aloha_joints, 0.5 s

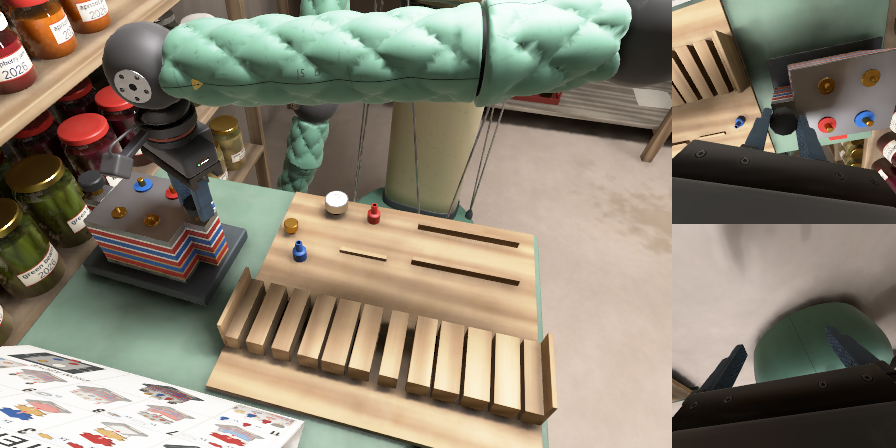R joints 23 -4 126 28 105 47 9, 267 -297 198, -36 34 -87, -87 -46 18, 110. L joints 79 8 -92 81 79 -85 -125, 777 -194 994, 0 0 -100, -33 -94 0, 35. Torso joints 817. Base. Camera 1115 158 1441, -62 -25 -74, -37 93 -1
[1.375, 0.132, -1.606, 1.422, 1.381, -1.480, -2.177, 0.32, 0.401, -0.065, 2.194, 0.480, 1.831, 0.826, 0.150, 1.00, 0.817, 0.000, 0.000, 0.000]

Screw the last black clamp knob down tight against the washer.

[1.333, 0.133, -1.549, 1.423, 1.332, -1.524, -1.201, 0.40, 0.400, -0.064, 2.194, 0.478, 1.830, 0.826, 0.152, 1.00, 0.818, 0.000, 0.000, 0.000]
